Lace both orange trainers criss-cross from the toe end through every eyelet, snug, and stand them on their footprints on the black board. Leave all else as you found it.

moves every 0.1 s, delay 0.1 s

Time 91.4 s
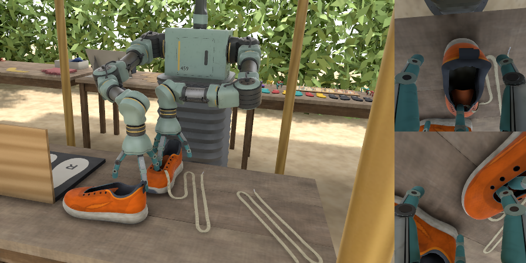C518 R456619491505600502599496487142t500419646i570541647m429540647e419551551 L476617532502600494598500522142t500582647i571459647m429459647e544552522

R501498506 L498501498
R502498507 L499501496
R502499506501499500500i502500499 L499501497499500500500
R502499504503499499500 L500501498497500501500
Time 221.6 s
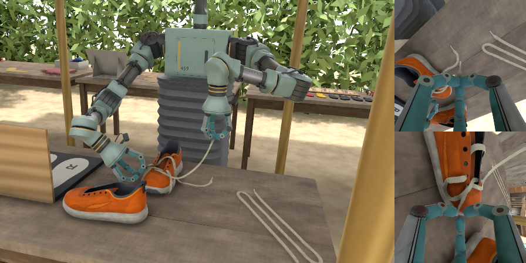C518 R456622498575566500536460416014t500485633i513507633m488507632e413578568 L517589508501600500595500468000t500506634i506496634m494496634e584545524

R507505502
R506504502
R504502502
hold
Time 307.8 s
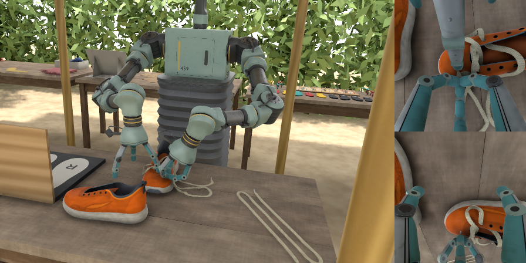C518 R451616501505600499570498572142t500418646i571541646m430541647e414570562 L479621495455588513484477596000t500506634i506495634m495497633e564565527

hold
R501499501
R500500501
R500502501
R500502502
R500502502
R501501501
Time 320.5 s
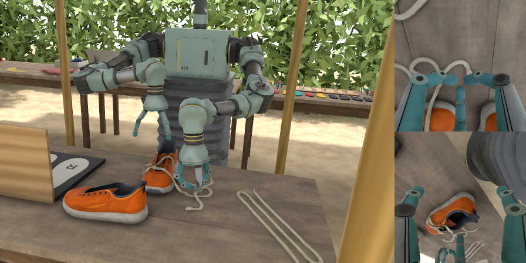C518 R464600549505600493599496515142t500418646i571541646m429541646e394555567 L502620473508599492530490405015t500515633i514492632m487492633e553555522

L501506492500455505500
L501506493501455505500
L500507493501456505500
L501507493502456505500
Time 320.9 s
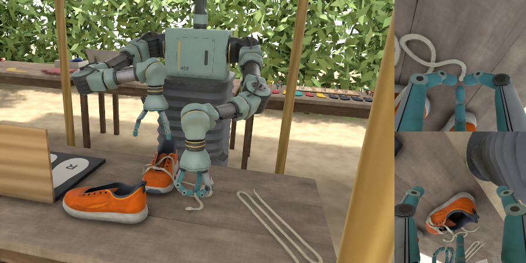C518 R464600549505600493599496515142t500418646i571541646m429541646e394555567 L502623470504600496574494433015t500515633i514492632m487492633e550555522

L501507492502456504500
L500507493502458503500
L500511495501470502500
L500515499
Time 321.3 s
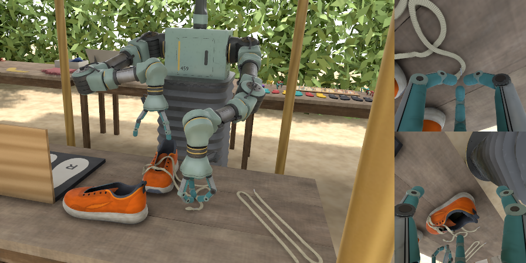C518 R464600549505600493599496515142t500418646i571541646m429541646e394555567 L502626467501600500598499479015t500515633i514492632m487492633e545555523

L501513501500495500500
hold
L501500502
hold
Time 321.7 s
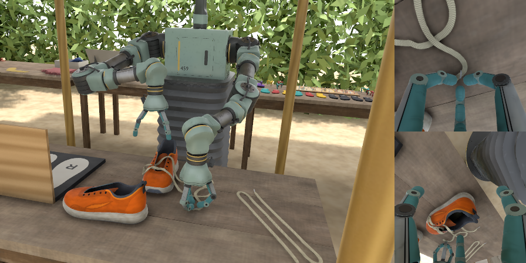C518 R464600549505600493599496515142t500418646i571541646m429541646e394555567 L502631466500600500600500493015t500515633i514492632m487492633e540556524

hold
hold
L501498503
L502497504
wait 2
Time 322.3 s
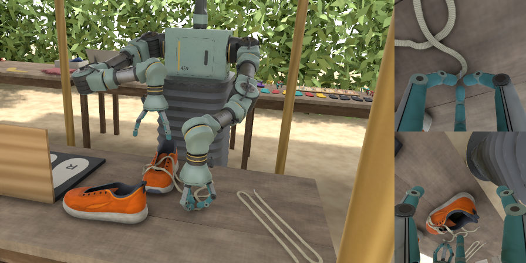C518 R464600549505600493599496515142t500418646i571541646m429541646e394555567 L502631466500600500600500493015t500515633i514492632m487492633e541557524

hold
hold
L500499502
L500501502
L500503502
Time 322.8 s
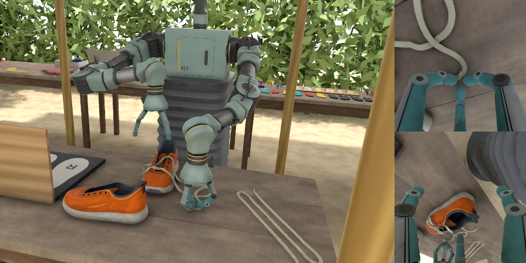C518 R464600549505600493599496515142t500418646i571541646m429541646e394555567 L502631466500600500600500492015t500515633i514492632m487492633e542557524

L500505502
L500504503
L500503503
hold
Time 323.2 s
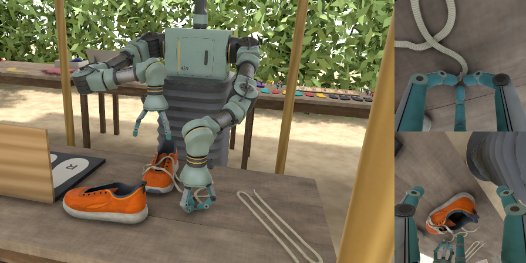C518 R464600549505600493599496515142t500418646i571541646m429541646e394555567 L502633466500600500600500493015t500515633i514492632m487492633e540557524

L501500502
L501500502
hold
L501500503
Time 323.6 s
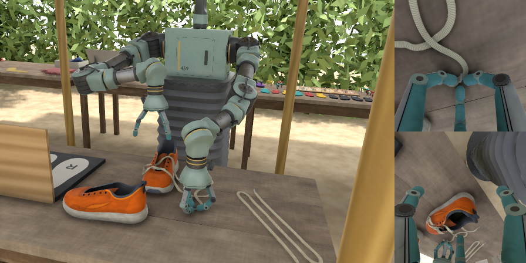C518 R464600549505600493599496515142t500418646i571541646m429541646e394555567 L501634466500600500600500492015t500515633i514492632m487492633e539557524

L501500503
L501500503
L501500503
L501500503
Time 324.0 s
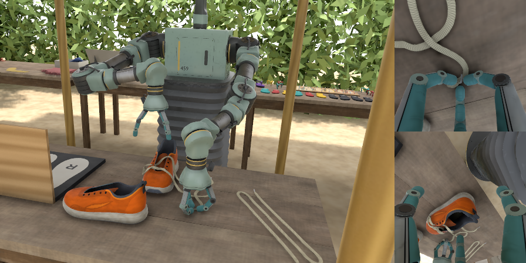C518 R464600549505600493599496515142t500418646i571541646m429541646e394555567 L501634466500600500600500492015t500515633i514492632m487492633e538558525

L501500503
hold
L501498503
Lm501501500
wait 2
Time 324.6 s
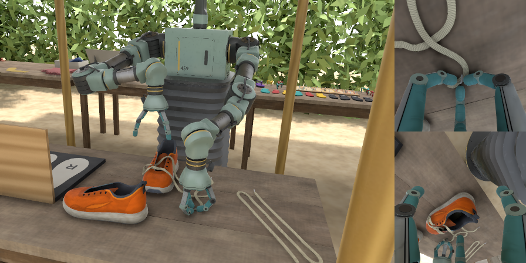C518 R464600549505600493599496515142t500418646i571541646m429541646e394555567 L501634466500600500600500492014t500515632i514492632m487493632e538558525

hold
Lt500499500
L502497502
L502495502m499499500
L502494502
Lt500501500
hold
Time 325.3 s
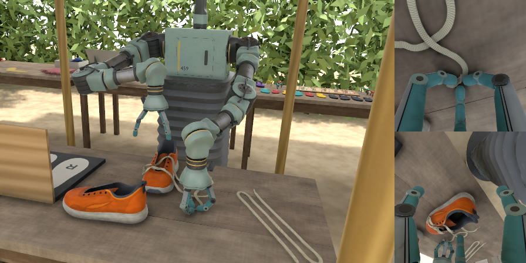C518 R464600549505600493599496515142t500418646i571541646m429541646e394555567 L502634466500600500600500492014t500514632i514492632m487492632e539558524

hold
Lt500497500i497501500m503502500
Lt500495500i496502500m504502500
Li496502500m504502500
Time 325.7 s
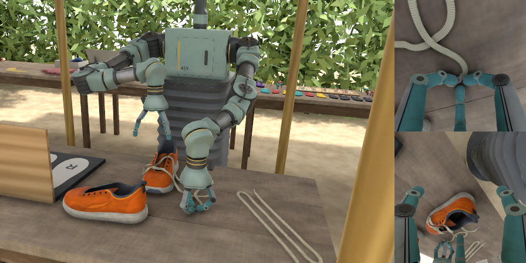C518 R464600549505600493599496515142t500418646i571541646m429541646e394555567 L502634466500600500600500493012t500514632i512493632m488493632e539558524

Lt500496500i496502500m504503500
Lt500496500i496502500m504503500
Lt500496500i496502500m504503500
Lt500495500i496503500m504502500
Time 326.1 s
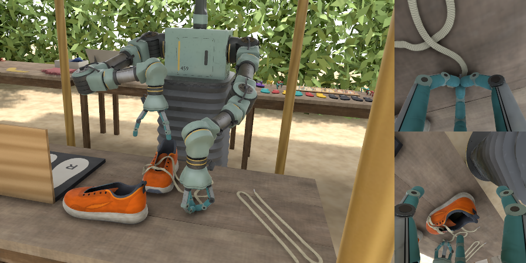C518 R464600549505600493599496515142t500418646i571541646m429541646e394555567 L502634466500600500600500492001t500508633i508495633m492496633e539558524

Lt500495500i496503500m505503500
Lt500494499i495503499m506503499
L501498503t500499499i498501499m507504498
Lt500495496i495504496m506503495
Lt500493494i492505493m509505492
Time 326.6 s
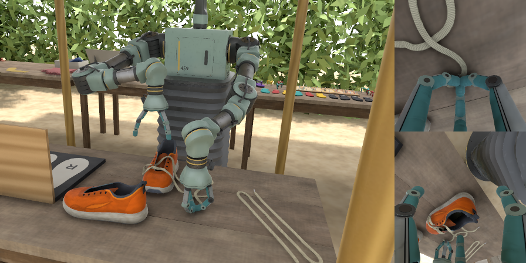C518 R464600549505600493599496515142t500418646i571541646m429541646e394555567 L502633466500600500600500492000t500507635i507496635m494497636e539557524

Lt500492495i491505493
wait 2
L501491503
L501484503
L501477502
L501475502
